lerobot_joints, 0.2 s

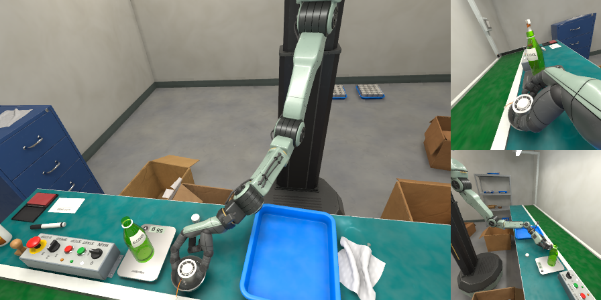R joints 19 29 64 -44 -49 118, 783 -351 809, 76 -16 -63, -22 -98 -1, 56, tips 20 18 149, 31 93 150, 8 92 150, -14 52 68. Torso joints 579. Camera 1094 -102 1501, -76 -22 -61, -20 97 -11
{"j1.pos": 19.4, "j2.pos": 29.5, "j3.pos": 63.6, "j4.pos": -43.8, "j5.pos": -48.7, "j6.pos": 117.8, "grip.pos": 48, "thumb_x.pos": 20.1, "thumb_y.pos": 17.7, "thumb_z.pos": 148.6, "index_x.pos": 31.2, "index_y.pos": 93.2, "index_z.pos": 149.9, "middle_x.pos": 8.3, "middle_y.pos": 91.9, "middle_z.pos": 150.0, "ring_x.pos": -13.7, "ring_y.pos": 52.0, "ring_z.pos": 67.6, "t1.pos": 578.8}

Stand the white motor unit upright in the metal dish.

{"j1.pos": 19.4, "j2.pos": 29.4, "j3.pos": 64.0, "j4.pos": -43.6, "j5.pos": -48.9, "j6.pos": 117.6, "grip.pos": 51, "thumb_x.pos": 20.1, "thumb_y.pos": 15.7, "thumb_z.pos": 148.6, "index_x.pos": 31.2, "index_y.pos": 96.2, "index_z.pos": 149.9, "middle_x.pos": 8.3, "middle_y.pos": 96.9, "middle_z.pos": 150.0, "ring_x.pos": -13.7, "ring_y.pos": 50.0, "ring_z.pos": 71.6, "t1.pos": 578.8}
